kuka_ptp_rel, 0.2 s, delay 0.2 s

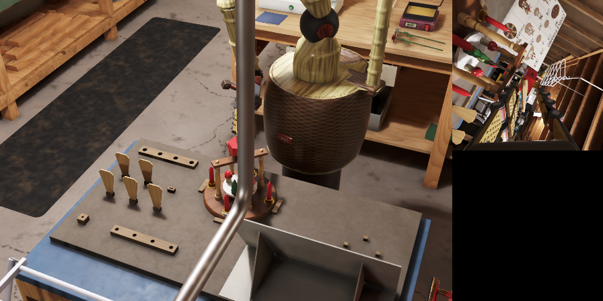R joints 37 14 57 121 109 93 48, 449 12 228, 83 55 -3, -26 44 86, 32. Torso joints 290. Base. Camera 1538 907 1245, -59 -52 -62, -65 76 -3

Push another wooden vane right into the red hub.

PTP_REL {A1 9.34, A2 -0.80, A3 -0.26, A4 0.41, A5 -10.47, A6 -3.00, A7 -1.31}
GRIP(22.0)
